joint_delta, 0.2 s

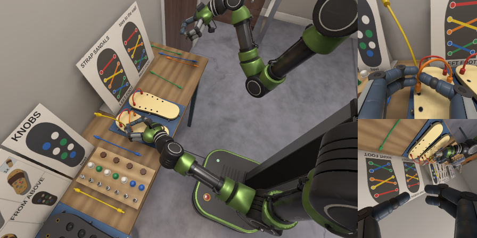R joints 32 7 131 35 -90 -121, 528 -283 1079, 49 74 -46, -70 65 30, 26, tips 0 -22 129, 12 21 131, -12 21 131. L joints -10 -11 104 59 -34 27, 609 104 896, 98 3 -17, 0 -99 -17, 1, tips 0 11 130, 12 -7 131, -12 -7 131. Torso joints 598. Base. Camera 304 363 1586, 16 -46 -87, -93 -37 3

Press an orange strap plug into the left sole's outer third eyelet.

R500500500500500500501t500500500i500500500m500500500 L499500498502501496499t500496498i500504498m500502499 B500500500
